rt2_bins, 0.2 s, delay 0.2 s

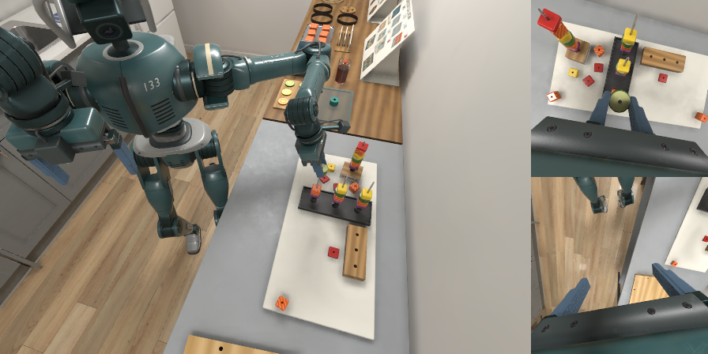R 417 -2 1292, 0 0 -100, 0 100 0, 110. L 322 484 1062, 16 33 -93, 89 -45 0, 32. Base. Camera 742 250 1659, -57 9 -81, 18 98 -1

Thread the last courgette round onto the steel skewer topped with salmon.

0 128 128 128 128 128 128 0 128 128 101 128 128 128 186 128 128 128
